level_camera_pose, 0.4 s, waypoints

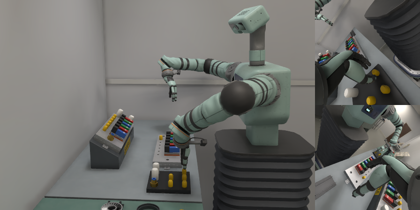R 78 331 1618, 0 100 0, 22 0 -98, 80, tips 13 -7 104, 18 86 105, 4 86 105. L 103 489 1106, 1 100 0, -7 0 -100, 28, tips 13 -19 104, 18 -60 105, 4 -60 105. Base. Camera 549, 0 22 97, 100 0 0
R520583655500600500522500402080t500500500i500500500m500500500 L526622527501600500493500400028t500500500i500500500m500500500 B500500500

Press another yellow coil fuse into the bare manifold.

R520583654500600500522500402080t500499500 L526622527501600500493500400029i499501500
